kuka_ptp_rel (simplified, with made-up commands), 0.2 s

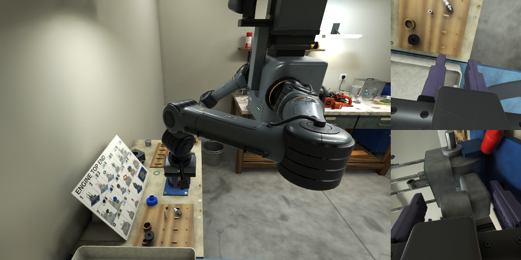R joints 47 32 -89 56 -28 64 112, 459 -81 76, -13 98 -14, 1 -14 -99, 92. L joints 106 73 -105 119 -77 14 46, 400 325 303, 0 -26 -97, -100 1 0, 30. Torso joints 722. Base. Camera 354 830 772, 0 -89 -46, -100 0 0

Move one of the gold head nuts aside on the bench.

R: PTP_REL {A1 -0.23, A2 -0.95, A3 0.07, A4 -0.70, A5 0.12, A6 -0.29, A7 -0.05}
